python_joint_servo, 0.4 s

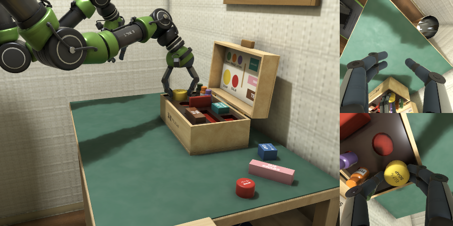R joints -28 29 74 -32 -77 -128, 644 14 103, 1 0 -100, -91 40 -1, 44, tips 0 -31 145, 12 30 146, -12 30 146. L joints 0 2 128 -22 -96 -154, 476 260 191, 0 0 -100, 82 58 0, 36, tips 0 27 145, 12 -26 146, -12 -26 146. Torso joints 634. Base. Camera 269 -938 397, 31 89 -34, 94 -34 0
right.servo_j([-0.489, 0.513, 1.283, -0.552, -1.341, -2.233])
right.gripper.move(0.044)
right.move_thumb(0.000, -0.031, 0.145)
right.move_index(0.012, 0.030, 0.146)
right.move_middle(-0.012, 0.030, 0.146)
left.servo_j([-0.007, 0.035, 2.243, -0.386, -1.668, -2.681])
left.gripper.move(0.036)
left.move_thumb(0.000, 0.027, 0.145)
left.move_index(0.012, -0.026, 0.146)
left.move_middle(-0.012, -0.026, 0.146)
torso.move(0.634)
base.move(0.000, 0.000, 0.000)

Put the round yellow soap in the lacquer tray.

right.servo_j([-0.489, 0.511, 1.273, -0.554, -1.331, -2.226])
right.gripper.move(0.030)
right.move_thumb(0.000, -0.023, 0.143)
right.move_index(0.012, 0.022, 0.145)
right.move_middle(-0.012, 0.023, 0.144)
left.gripper.move(0.037)
left.move_thumb(0.000, 0.028, 0.145)
